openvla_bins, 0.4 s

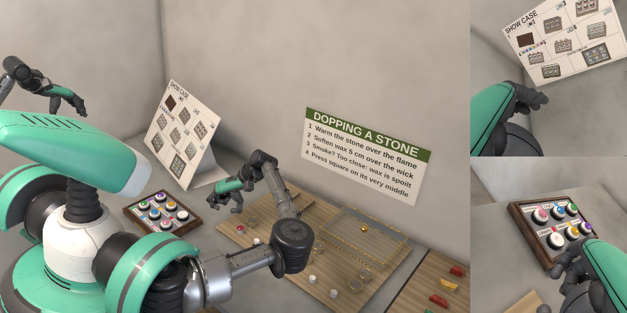R -31 172 1303, -5 87 50, -96 -17 21, 19, tips 17 23 107, 17 71 108, 7 43 74, -10 40 66, -21 39 60. L -520 -114 1305, -1 85 53, -59 42 -69, 96, tips 15 12 123, 21 -106 124, 4 -106 125, -13 -107 122, -28 -104 102. Base. Camera 932, 1 -85 -53

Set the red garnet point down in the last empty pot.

161 149 140 136 128 125 53 128 128 128 128 128 128 128 128 128 128 128 128 128 128 128 128 128 128 128 128 128 255 128 128 128 128 128 128 128 128 128 128 128 128 128 128 128 128 128 128
